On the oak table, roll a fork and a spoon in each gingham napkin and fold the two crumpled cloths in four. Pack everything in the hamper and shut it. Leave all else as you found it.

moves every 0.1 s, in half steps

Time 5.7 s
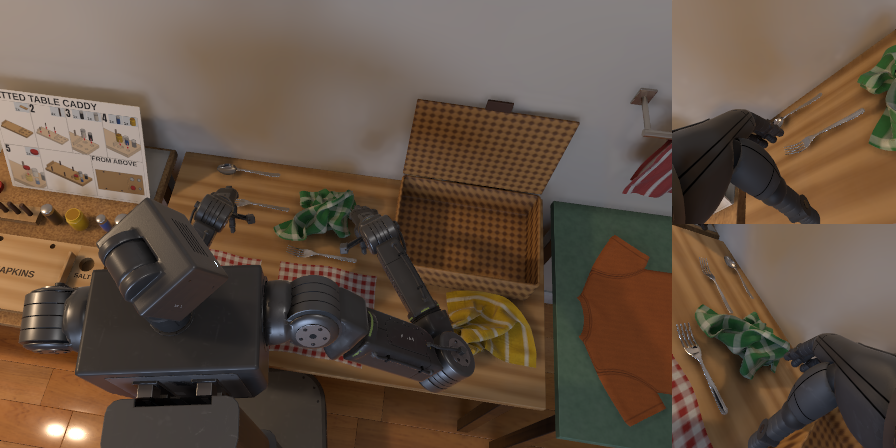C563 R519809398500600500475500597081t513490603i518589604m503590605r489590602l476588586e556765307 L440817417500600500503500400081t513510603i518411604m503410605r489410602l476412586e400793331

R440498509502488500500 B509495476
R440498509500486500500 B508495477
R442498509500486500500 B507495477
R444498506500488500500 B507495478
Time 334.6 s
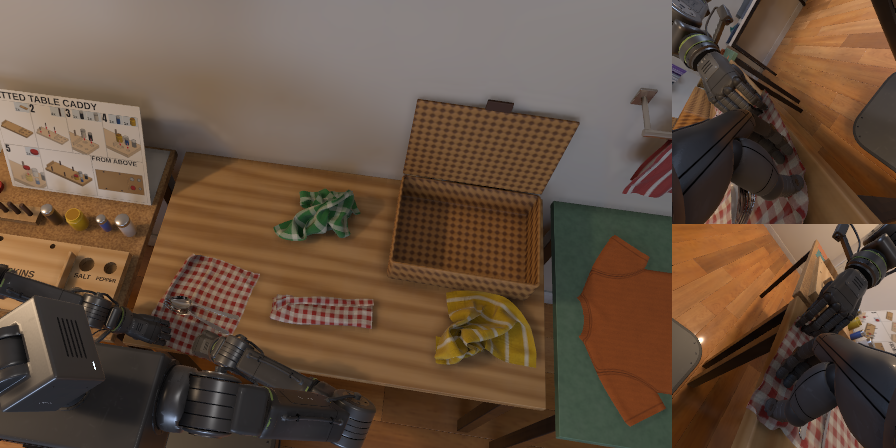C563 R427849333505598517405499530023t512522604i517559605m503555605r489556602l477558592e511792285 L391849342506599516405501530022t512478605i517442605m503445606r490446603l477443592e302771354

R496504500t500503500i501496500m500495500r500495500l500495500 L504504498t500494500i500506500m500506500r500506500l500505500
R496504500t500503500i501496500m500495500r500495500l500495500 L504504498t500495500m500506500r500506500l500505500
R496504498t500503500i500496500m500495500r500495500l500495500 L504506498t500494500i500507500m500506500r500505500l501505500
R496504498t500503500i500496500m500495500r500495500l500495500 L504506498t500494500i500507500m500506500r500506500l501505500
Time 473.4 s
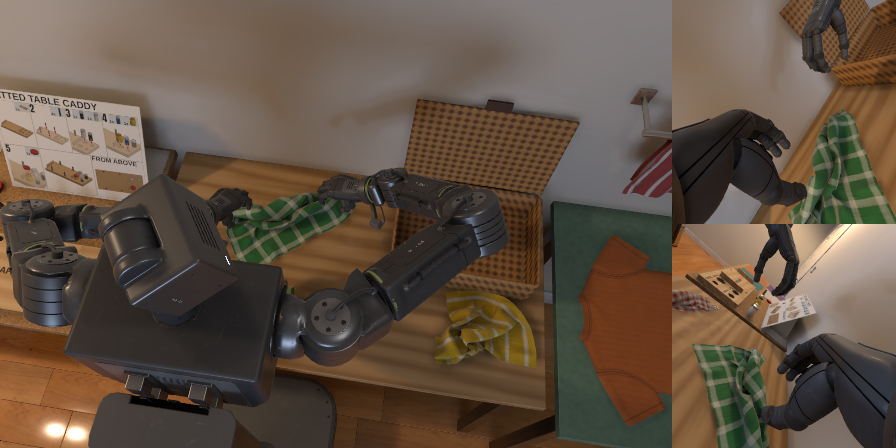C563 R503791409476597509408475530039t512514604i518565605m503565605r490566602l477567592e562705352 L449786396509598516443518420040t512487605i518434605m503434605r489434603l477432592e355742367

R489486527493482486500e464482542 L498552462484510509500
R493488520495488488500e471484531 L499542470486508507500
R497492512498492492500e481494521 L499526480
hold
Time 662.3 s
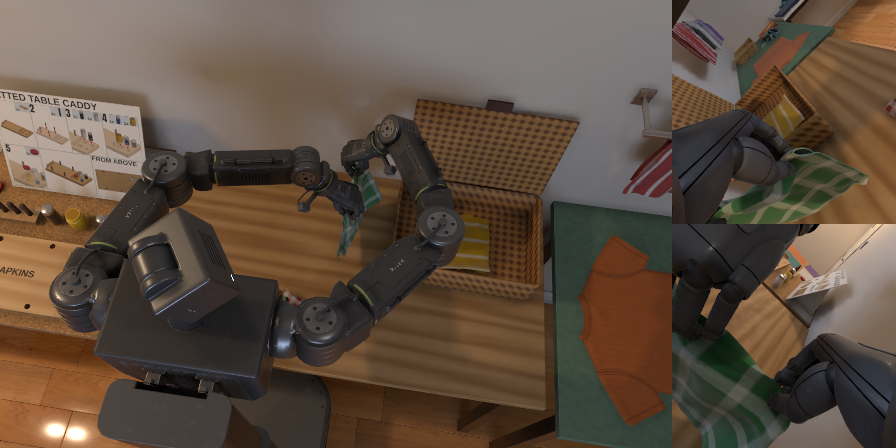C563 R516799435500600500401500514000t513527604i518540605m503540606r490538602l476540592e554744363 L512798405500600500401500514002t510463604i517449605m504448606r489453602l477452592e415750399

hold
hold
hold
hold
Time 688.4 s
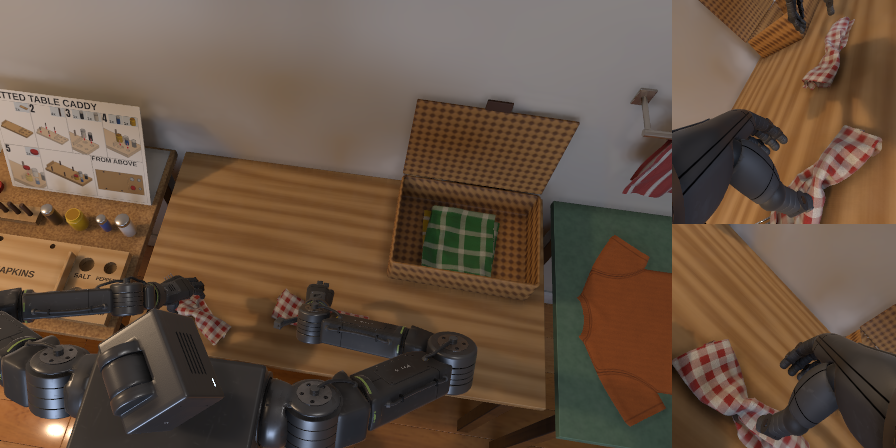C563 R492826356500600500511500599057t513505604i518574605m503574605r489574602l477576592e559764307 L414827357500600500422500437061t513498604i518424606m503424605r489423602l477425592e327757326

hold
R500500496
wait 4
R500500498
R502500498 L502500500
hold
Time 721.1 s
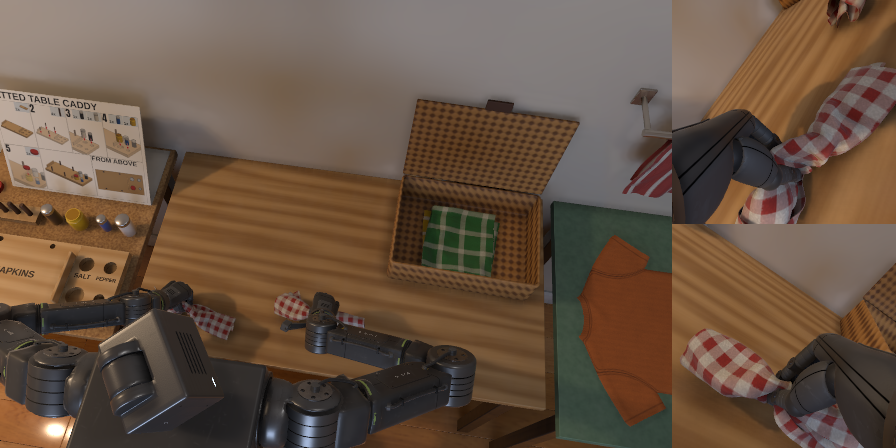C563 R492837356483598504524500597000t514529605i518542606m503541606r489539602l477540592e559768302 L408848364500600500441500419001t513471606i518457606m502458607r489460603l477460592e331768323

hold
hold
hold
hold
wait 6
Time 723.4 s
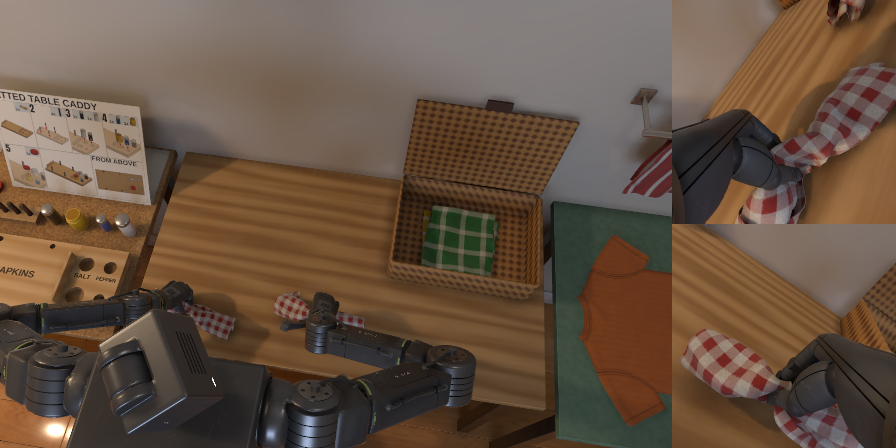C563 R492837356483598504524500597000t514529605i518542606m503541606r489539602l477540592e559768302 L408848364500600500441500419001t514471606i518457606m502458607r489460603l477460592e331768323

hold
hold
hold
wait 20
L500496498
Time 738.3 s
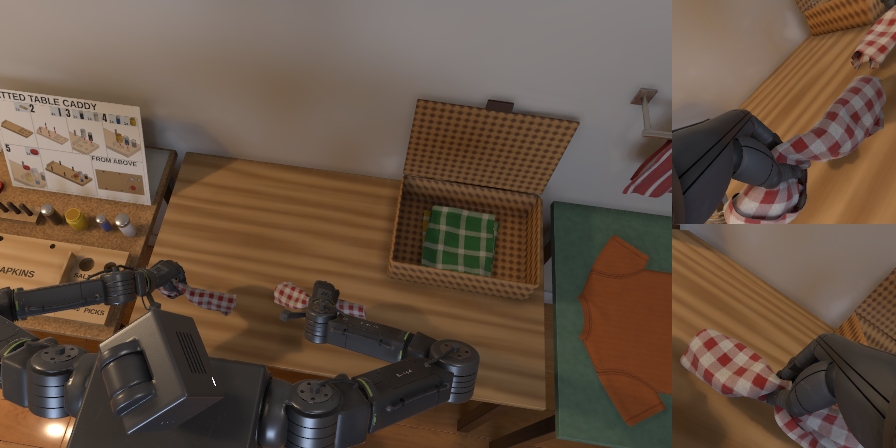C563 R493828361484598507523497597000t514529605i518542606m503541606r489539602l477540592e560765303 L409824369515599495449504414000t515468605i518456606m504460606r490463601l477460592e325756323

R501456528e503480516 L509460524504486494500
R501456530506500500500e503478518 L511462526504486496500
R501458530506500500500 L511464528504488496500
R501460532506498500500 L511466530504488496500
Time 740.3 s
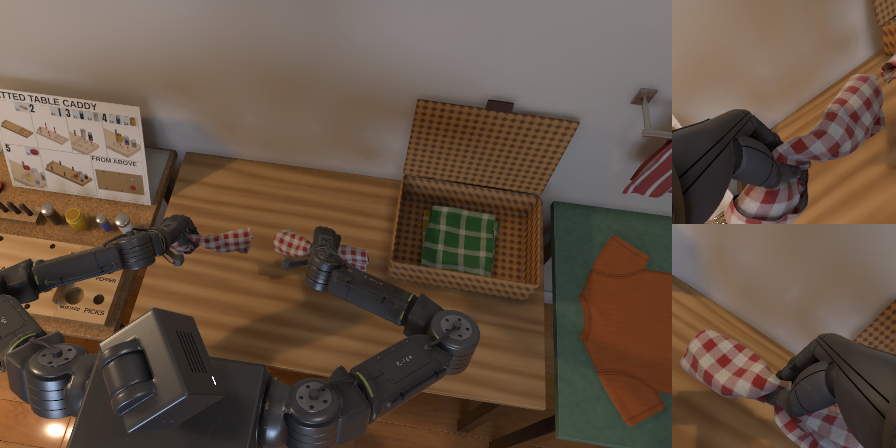C563 R493805386485597517519486597000t514530605i518542606m503542606r489539602l477540592e559756314 L418805392523597509477514404000t515468605i518456606m504460606r490464601l477460592e333758335

hold
R500498498
hold
B500499500
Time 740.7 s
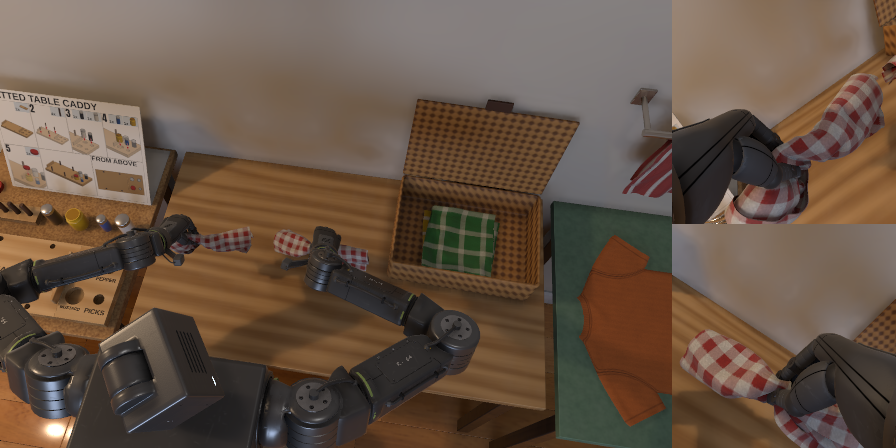C563 R493805386485597517519486597000t514530605i518542606m503542606r489539602l477540592e559756314 L418805392523597509478514404000t515468605i518456606m504460606r490464601l477460592e333759335

B501497500
B502495500
B502494500
B502493500
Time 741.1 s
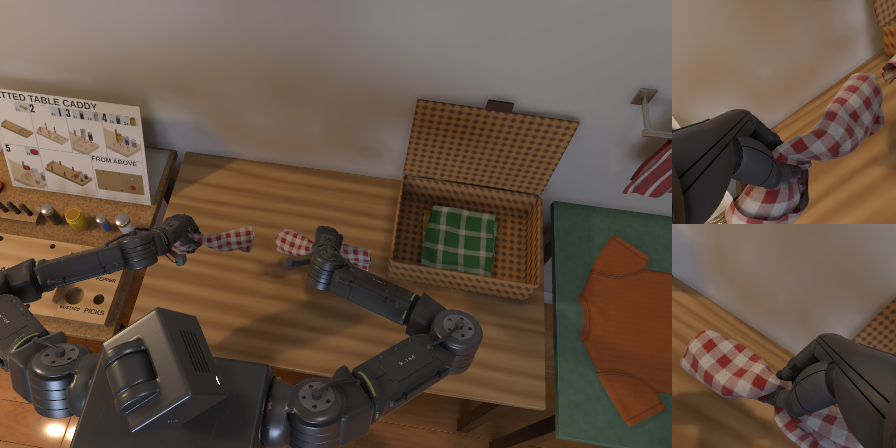C563 R495805387485597517519486597000t514530605i518542606m503541606r489539602l477540592e561756314 L420805392523597509478514404000t515468605i518456606m504460606r490464601l477460592e335759335

B502492500
B503491500
B503491500
B503490500
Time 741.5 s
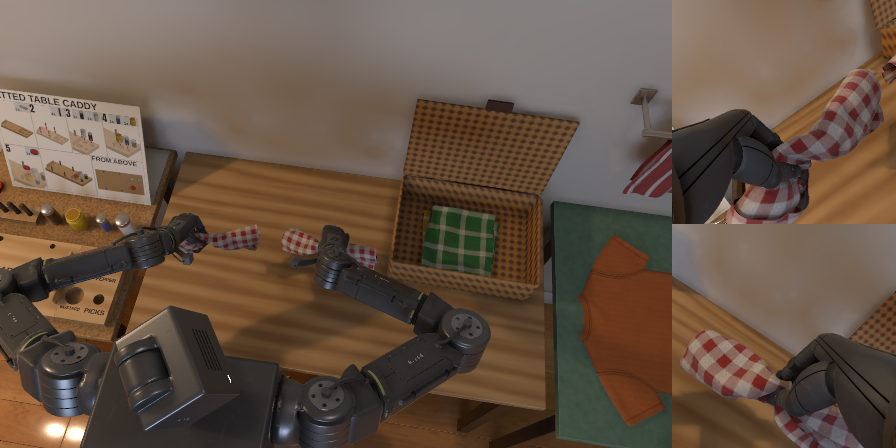C563 R499805387485597517519486597000t514530605i518542606m503541606r489539602l477540592e564756315 L424805393523597509478514404000t515468605i519456606m504460606r490464601l477460592e339758336

B503490500
B503490500
B503490500
B503490500
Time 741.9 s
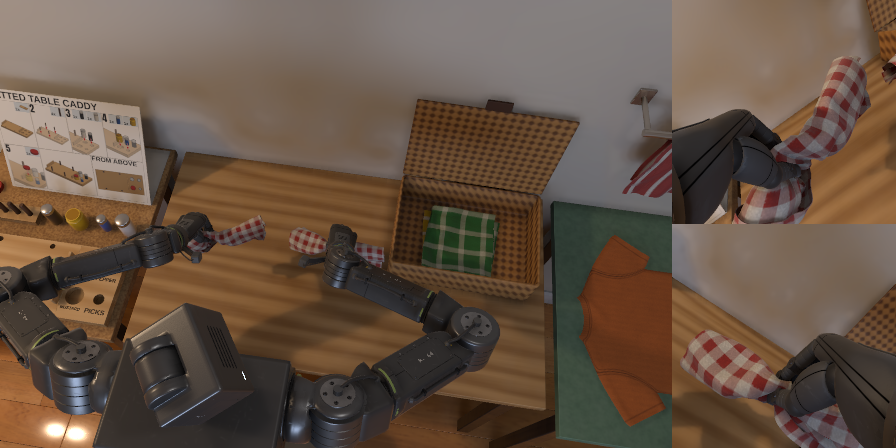C563 R503805388485597517519486597000t514530605i518542606m503541606r489539602l477540592e569756316 L428805394523597509478514404000t515468605i519456606m504460606r490465601l477460592e343759337

B503491500
B503493499
B502494499
B502495500
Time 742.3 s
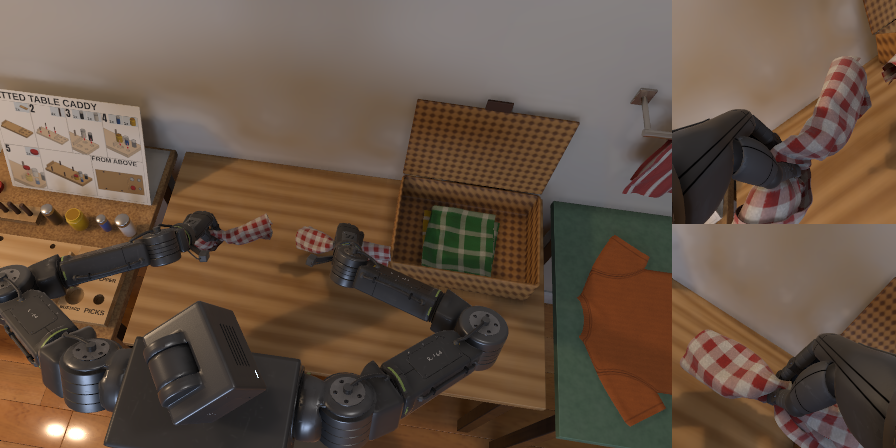C563 R507805389485597517519486597000t514530605i518542606m503541606r489539602l477540592e572756316 L432805394523597509477514404000t515468605i519456606m504460606r490465601l477460592e347759338

B501496501
B501497500
hold
B500499500
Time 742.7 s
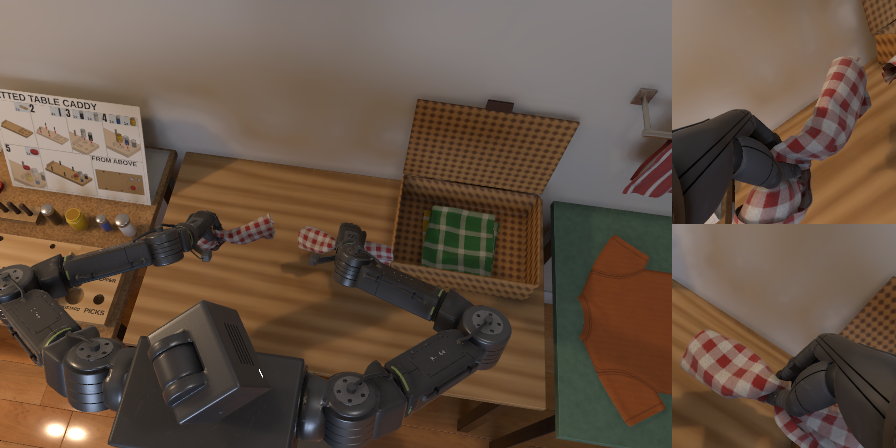C563 R508805389485597517519486597000t514530605i518542606m503541606r489539602l477540592e574756317 L433805395523597509478514404000t515468605i519456606m504460606r490465601l477460592e348758338

B500498500
B501497500
B502495500
B502494500
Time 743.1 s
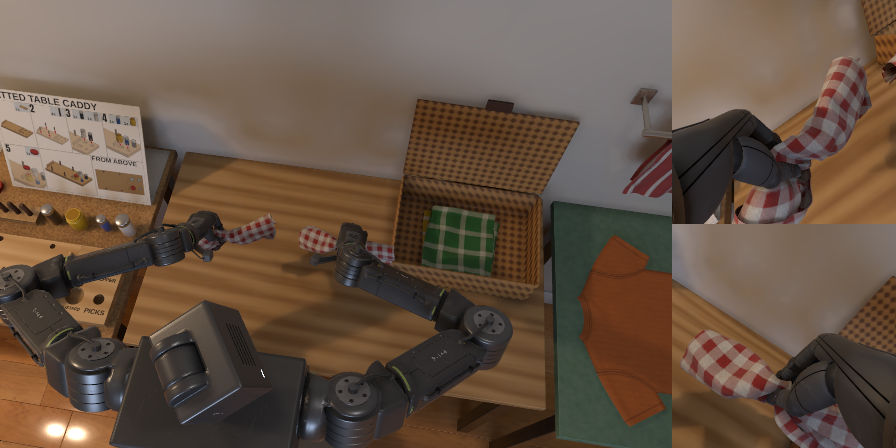C563 R509805389486597517519486597000t514530605i518542606m503541606r489539602l477540592e575756317 L434805395523597509478514404000t515468605i519456606m504460606r490465601l477460592e349759338

B502492500
B503492500
B503491500
B503490500
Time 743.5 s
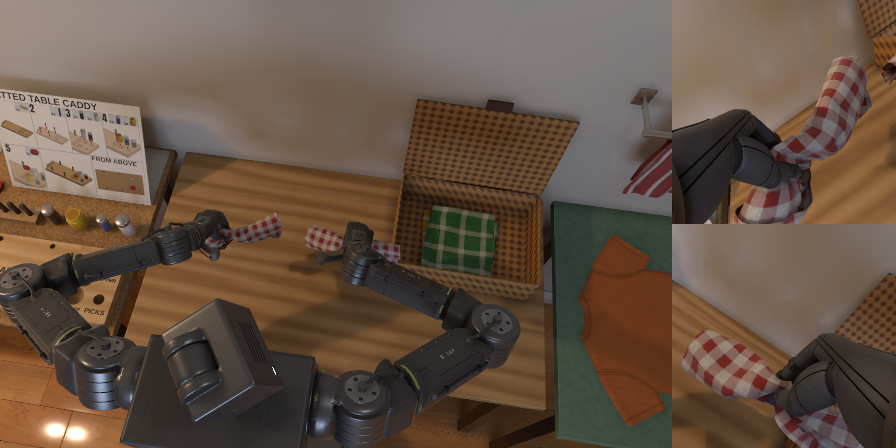C563 R513805390485597517519486597000t514530605i518542606m503541606r489539602l477540592e578756317 L438805395523597509478514404000t515468605i519456606m504460606r490465601l477460592e353759339

B503490500
B503490500
B503490500
B503490500
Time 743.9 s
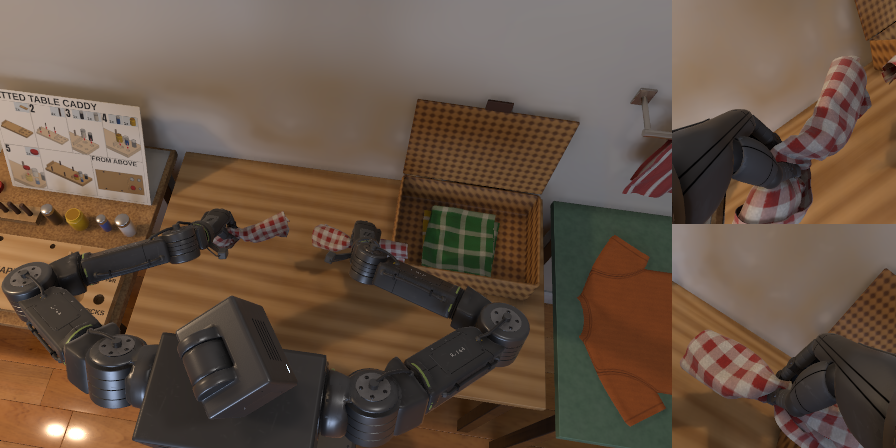C563 R517805390485597517519486597000t514530605i518542606m503541606r489539602l477540592e583756318 L442805396523597509478514404000t515468605i519456606m504460606r490465601l477460592e357759339

B503491499
B503492499
B503493500
B502493500
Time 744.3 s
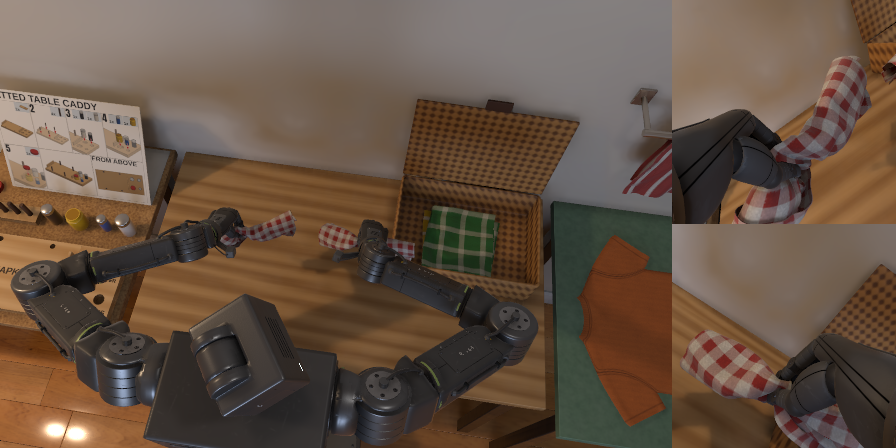C563 R521805391485597517519486597000t514530605i518542606m503541606r489539602l477540592e586756319 L446805397523597509477514404000t515468605i519456606m504460606r490465601l477460592e361759340

B501495500
B501496500
hold
hold
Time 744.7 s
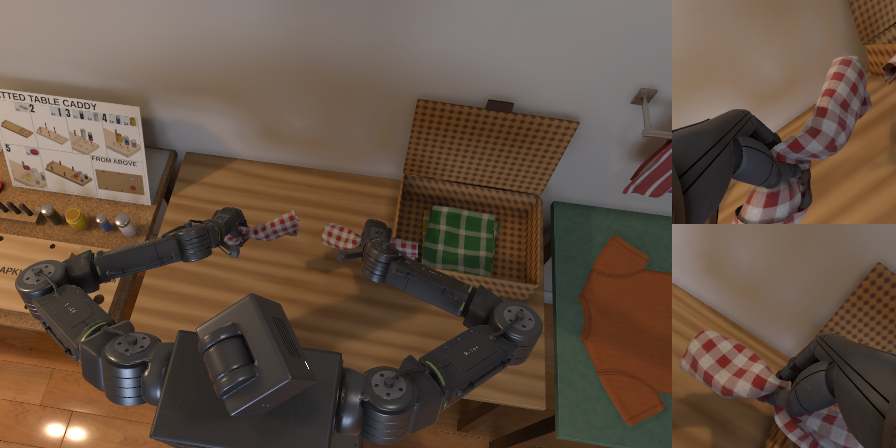C563 R523805391485597517519486597000t514530605i518542606m503541606r489539602l477540592e588756319 L448805397523597509477514404000t515468605i519456606m504460606r490465601l477460592e363758340

B500499500
B501498500
B501496500
B502495500
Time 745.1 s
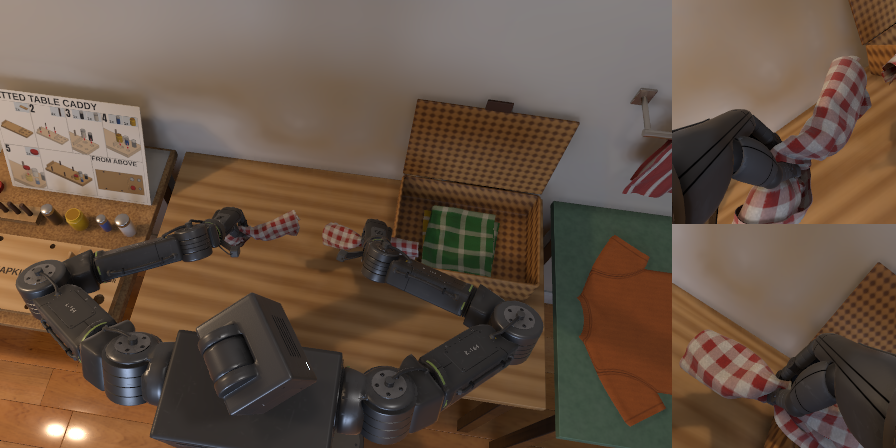C563 R524805391486597517519486597000t514530605i518542606m503541606r489539602l477540592e589756319 L448805397523597509477514404000t515468605i519456606m504460606r490465601l477460592e364758340

B502493500
B503492500
B503491500
B503491500
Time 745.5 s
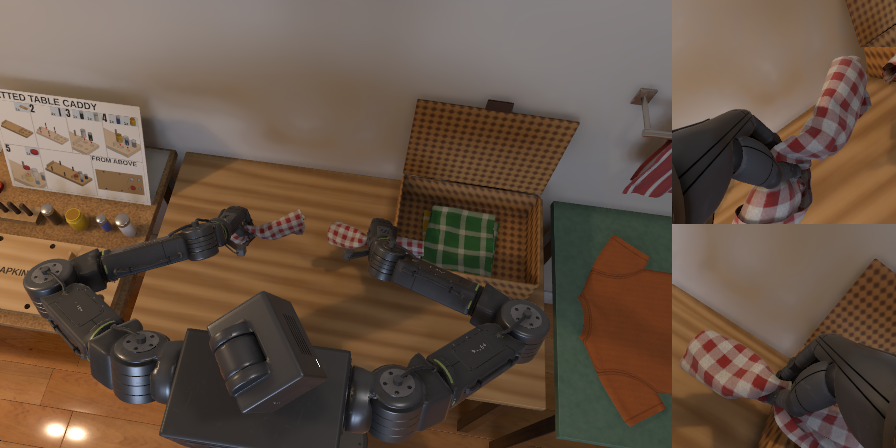C563 R527805392485597517519486597000t514530605i518542606m503541606r489539602l477540592e592756320 L452805398523597509477514404000t515468605i519456606m504460606r490465601l477460592e367759341

B503490500
B503490500
B503490500
B503490500
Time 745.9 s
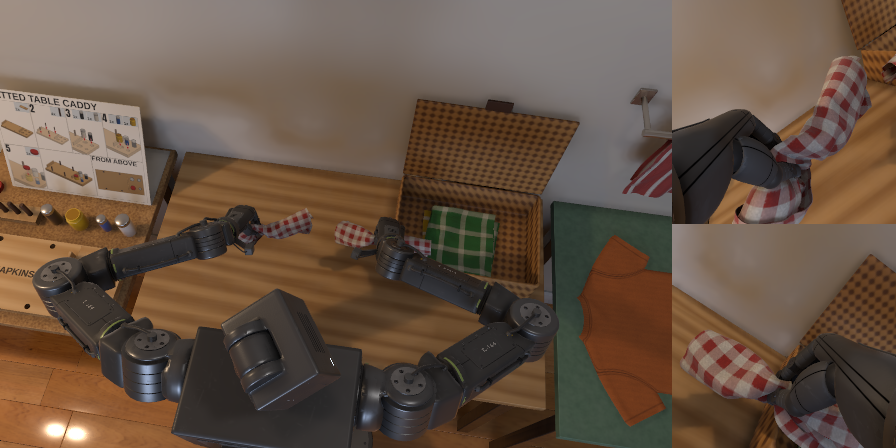C563 R531805393485597517519486597000t514530605i518542606m503541606r489539602l477540592e597756320 L456805399523597509477514404000t515468605i519456606m504460606r490465601l477460592e371759342

B503490500
B503491500
B503492499
B502493499
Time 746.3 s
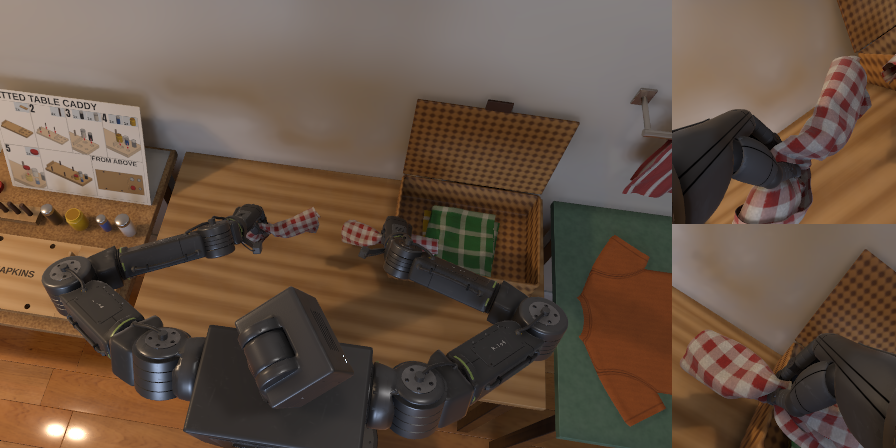C563 R536805393485597517519486597000t514530605i518542606m503541606r489539602l477540592e601756321 L461805399523597509477514404000t515468605i519456606m504460606r490465601l477460592e375759343

B502494500
B501496501
B501497500
hold
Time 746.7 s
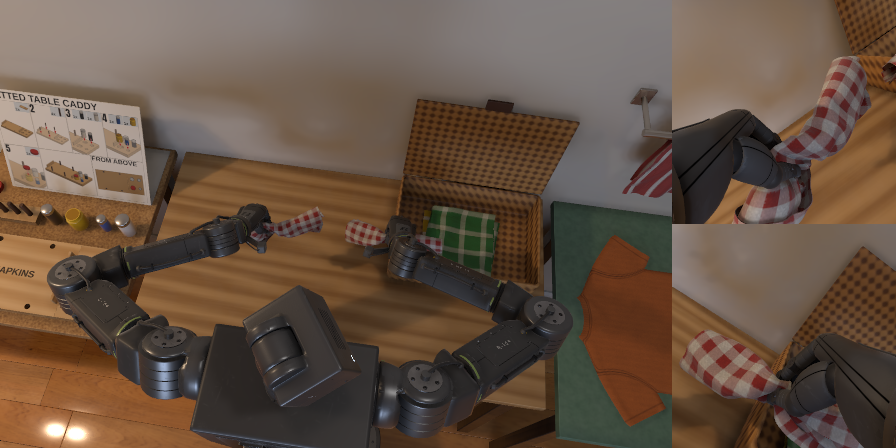C563 R538805394485597517519486597000t514530605i518542606m503541606r489539602l477540592e603756321 L463805400523597509477514404000t515468605i519456606m504460606r490465601l477460592e377759343

hold
B500499500
B501497500
B502495500
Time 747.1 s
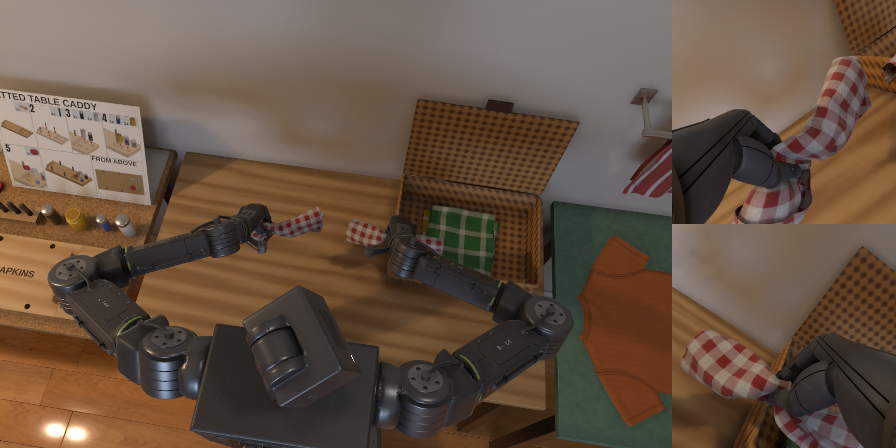C563 R538805394486597517519486597000t514530605i518542606m503541606r489539602l477540592e603756321 L463805400523597509477514404000t515468605i519456606m504460606r490465601l477460592e378759343

B502494500
B502493500
B502492500
B503491500
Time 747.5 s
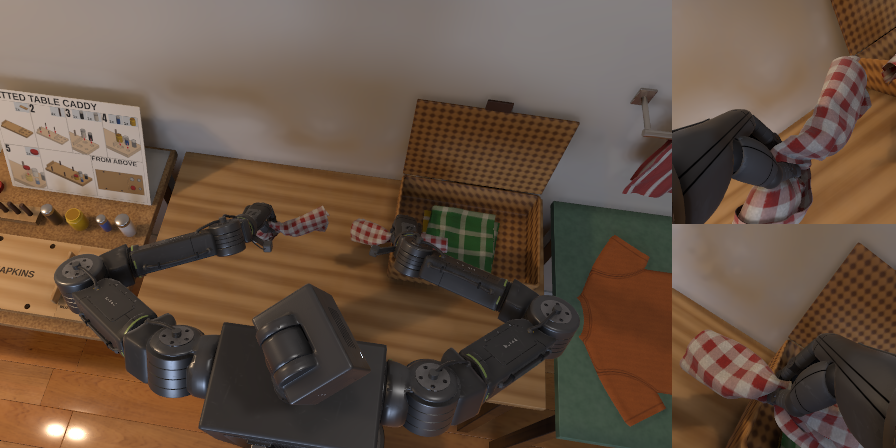C563 R541805394485597517519486597000t514530605i518542606m503541606r489539602l477540592e606756322 L466805400523597509477514404000t515468605i519456606m504460606r490465601l477460592e381759343

B503490500
B503490500
B503490500
B503490500
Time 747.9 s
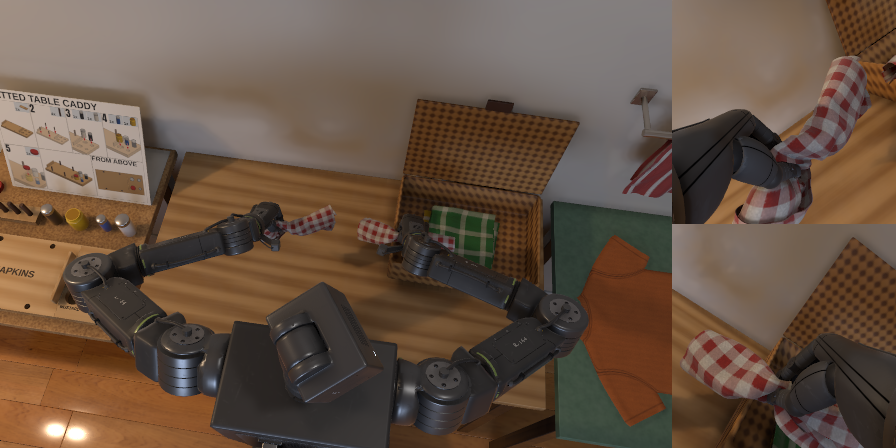C563 R546805395485597517519486597000t514530605i518542606m503541606r489539602l477540592e611756322 L471805401523597509477514404000t515468605i519456606m504460606r490465601l477460592e385759344

B503490500
B503491500
B503492500
B503492500
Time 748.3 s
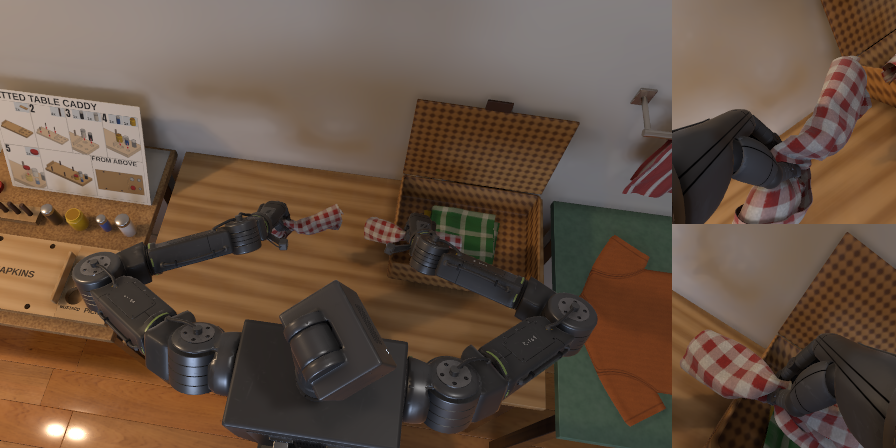C563 R550805396485597517519486597000t514530605i518542606m503541606r489539602l477540592e615756323 L475805402523597509477514404000t515468605i519456606m504460606r490465601l477460592e389759345

B502493500
B502495500
B501497500
B501498500
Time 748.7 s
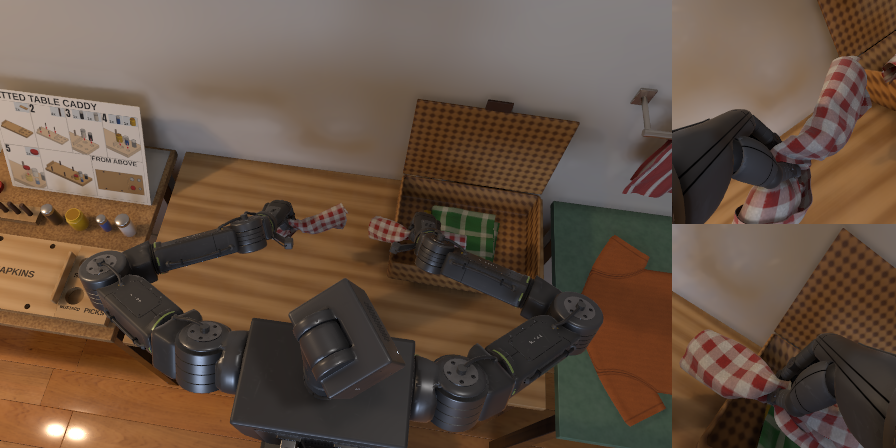C563 R552805396485597517519486597000t514530605i518542606m503541606r489539602l477540592e617756324 L477805402523597509477514404000t515468605i519456606m504460606r490465601l477460592e392758345

hold
B500499500
B500498500
B501496500
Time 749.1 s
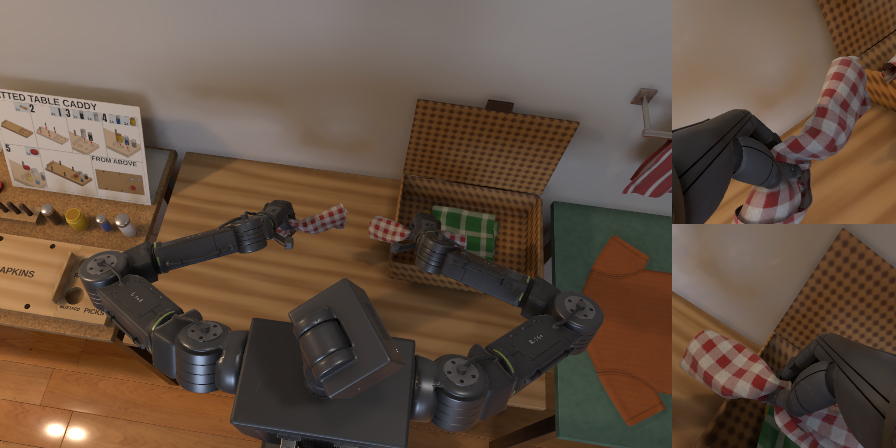C563 R552805396486597517519486597000t514530605i518542606m503541606r489539602l477540592e618756324 L477805402523597509477514404000t515468605i519456606m504460606r490465601l477460592e392759345

B502494499
B502493499
B502492500
B503492500
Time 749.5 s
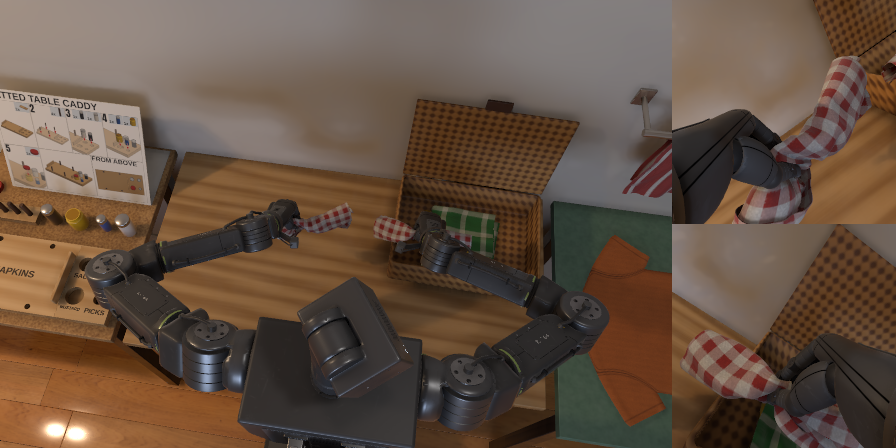C563 R556805397485597517520486597000t514530605i518542606m503541606r489539602l477540592e621756324 L481805403523597509477514404000t515468605i519456606m504460606r490465601l477460592e395759346

B503491500
B503490500
B503490500
B504490500
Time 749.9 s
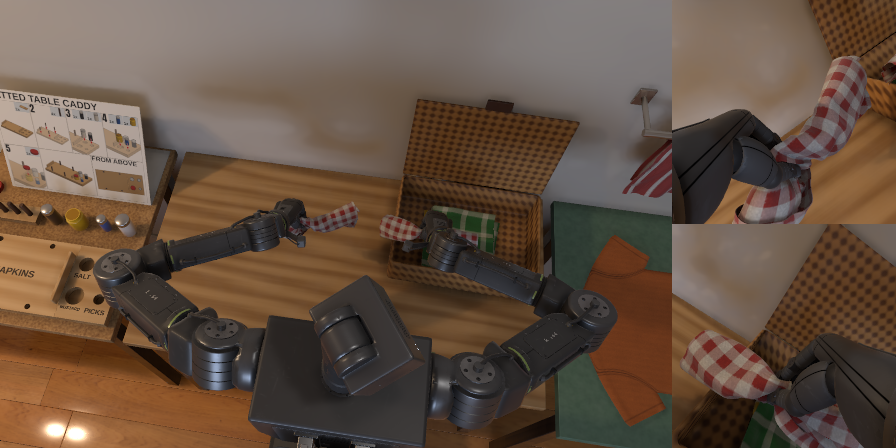C563 R560805397486597517520486597000t514530605i518542606m503541606r489539602l477540592e625756325 L485805403523597509477514404000t515468605i519456606m504460606r490465601l477460592e399759347

B503490500
B503490500
B503491500
B503492500
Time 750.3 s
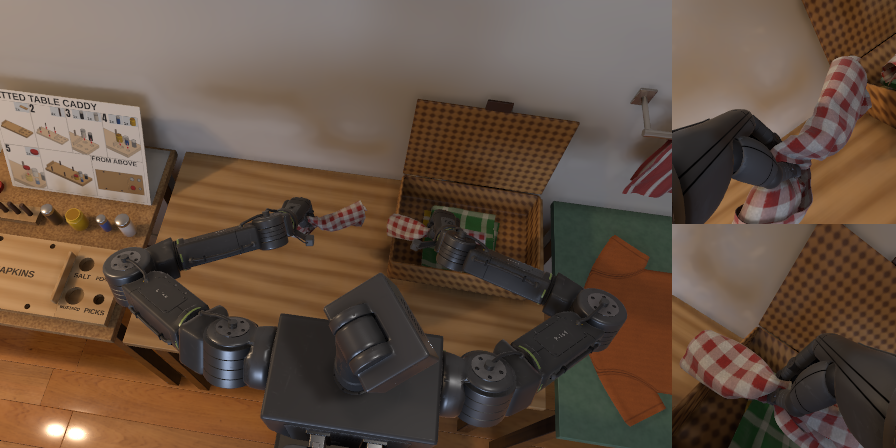C563 R564805398485597517520486597000t514530605i518542606m503541606r489539602l477540592e629756325 L489805404523597509477514404000t515468605i519456606m504460606r490465601l477460592e404759347

B502493500
B502494500
B501495500
B501497500
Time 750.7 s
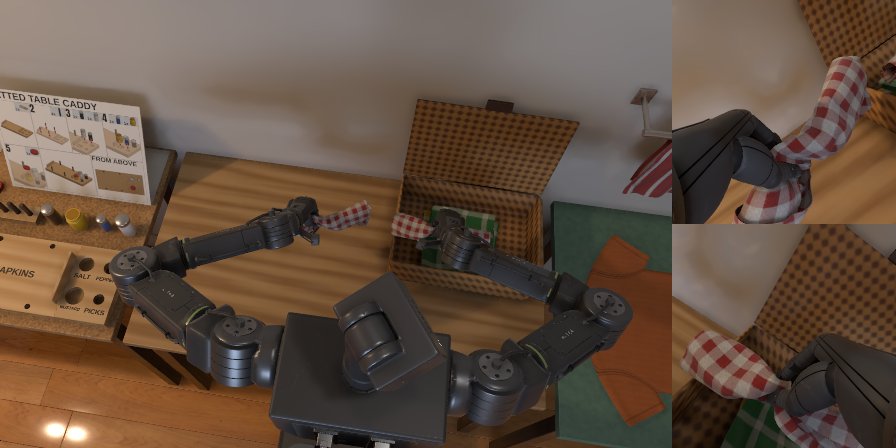C563 R567805398485597517520486597000t514530605i518542606m503541606r489539602l477540592e632756326 L492805404523597509477514404000t515468605i519456606m504460606r490465601l477460592e406758348

hold
B501499500
hold
B501497500
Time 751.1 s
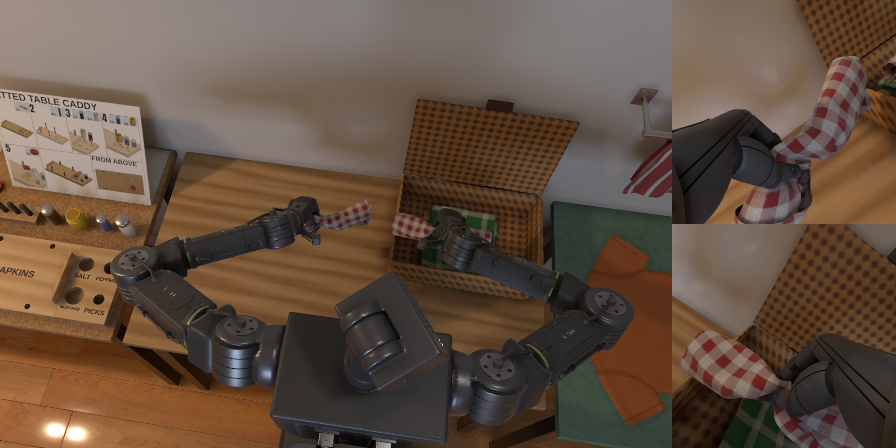C563 R567805399486597517520486597000t514530605i518542606m503541606r489539602l477540592e632756326 L492805405523597509477514404000t515468605i519456606m504460606r490465601l477460592e407758348

B501496500
B502494500
B502493500
B502492500
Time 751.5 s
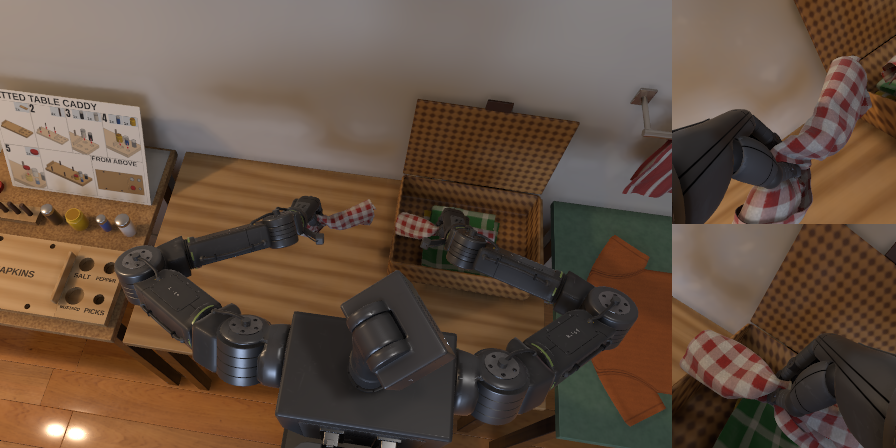C563 R570805399486597517520486597000t514530605i518542606m503541606r489539602l477540592e635756326 L494805405523597509477514404000t515468605i519456606m504460606r490465601l477460592e409759348

B503491500
B503490499
B503490499
B503490500
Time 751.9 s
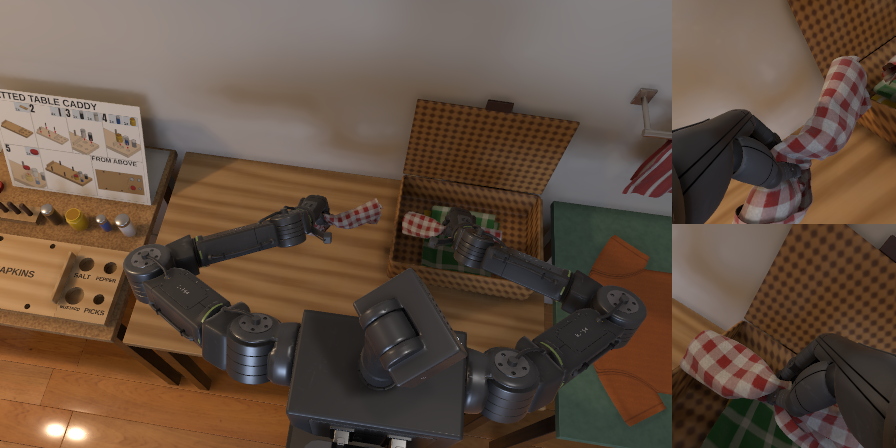C563 R574805399486597517520486597000t514530605i518542606m503541606r489539602l477540592e639756327 L499805406523597508477514404000t515468605i519456606m504460606r490465601l477460592e413759349

B503490500
B503490500
B503491500
B503492500
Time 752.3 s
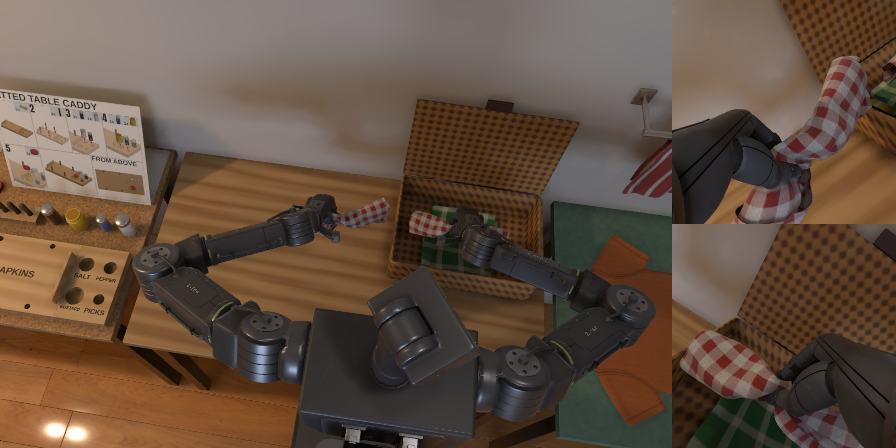C563 R578805400485597517520486597000t514530605i518542606m503541606r489539602l477540592e643756328 L503805406523597509477514404000t515468605i519456606m504460606r490465601l477460592e418759350

B503492500
B502493500
B502495500
B501496500
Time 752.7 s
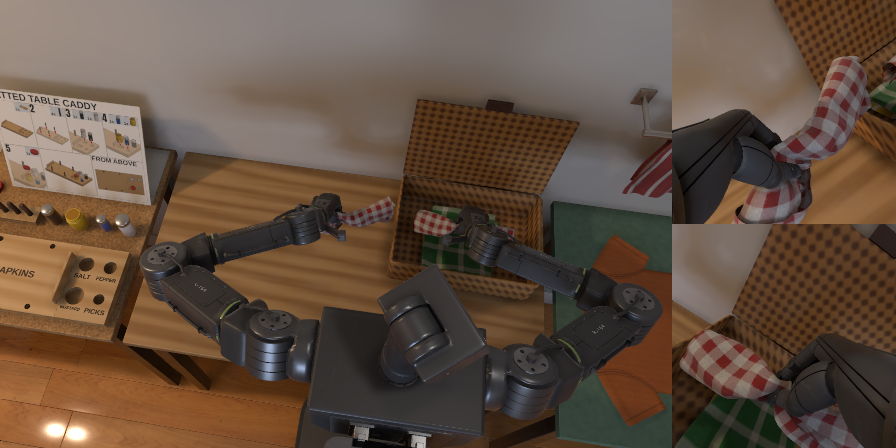C563 R581805401485597517520486597000t514530605i518542606m503541606r489539602l477540592e646756328 L506805407523597508477514404000t515468605i519456606m504460606r490465601l477460592e421759350

hold
hold
B500499500
B501498500
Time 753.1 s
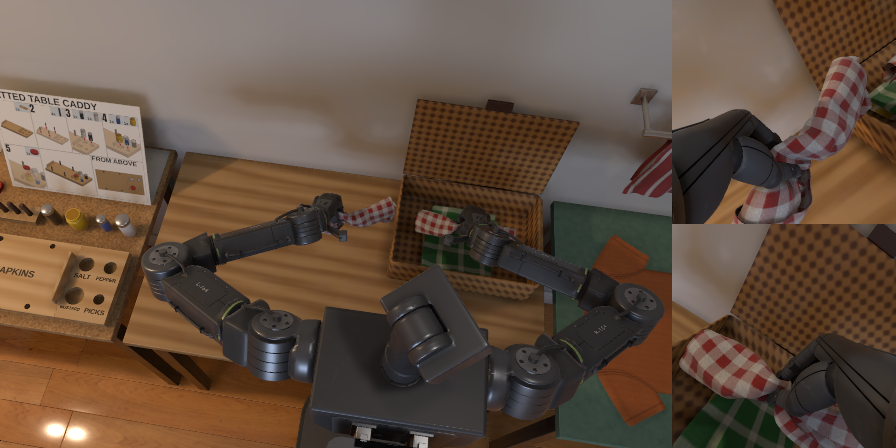C563 R582805401486597517520486597000t514530605i518542606m503541606r489539602l477540592e647756328 L507805407523597509477514404000t515468605i519456606m504460606r490465601l477460592e421758350

B501496500
B502495500
B502494500
B503493500
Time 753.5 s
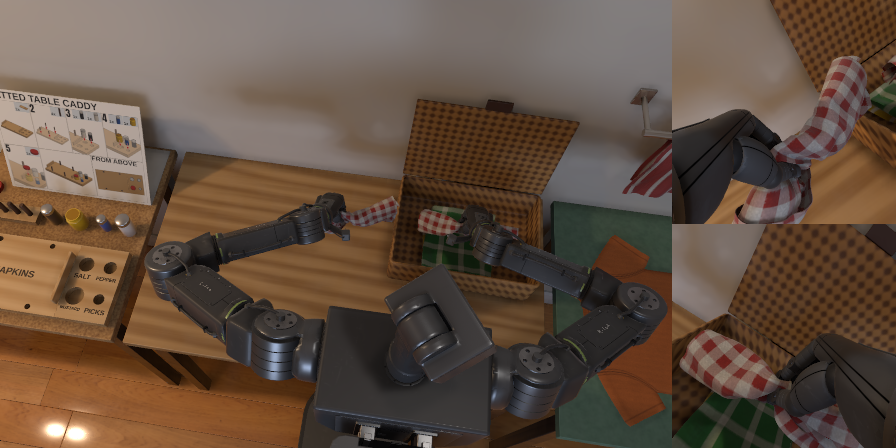C563 R584805401486597517520486597000t514530605i518542606m503541606r489539602l477540592e649756329 L509805407523597509477514404000t515468605i519456606m504460606r490465601l477460592e423759351

B503491500
B503490500
B503490499
B503490499
